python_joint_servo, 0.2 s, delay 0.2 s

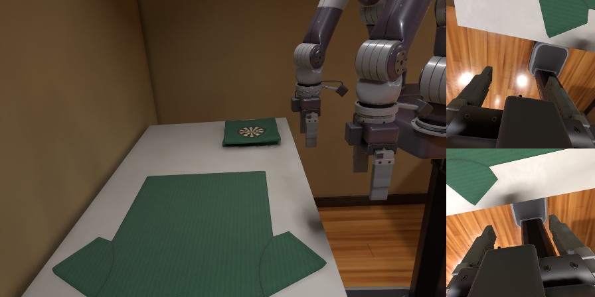R joints -40 23 15 107 0 36 40, 347 50 281, 0 0 -100, 0 -100 0, 94. L joints 40 -2 31 113 0 39 -40, 288 382 321, 0 0 -100, 0 -100 0, 94. Torso joints 830. Base. Camera 505 967 657, 9 -91 -40, -99 -6 -8
right.servo_j([-0.693, 0.399, 0.256, 1.863, -0.001, 0.625, 0.694])
right.gripper.move(0.094)
left.servo_j([0.702, -0.035, 0.536, 1.964, 0.001, 0.679, -0.703])
left.gripper.move(0.094)
torso.move(0.830)
base.move(0.000, 0.000, 0.000)

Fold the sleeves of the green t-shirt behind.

right.servo_j([-0.675, 0.403, 0.264, 1.867, -0.002, 0.611, 0.650])
right.gripper.move(0.091)
left.servo_j([0.694, -0.027, 0.545, 1.963, 0.001, 0.664, -0.721])
left.gripper.move(0.091)
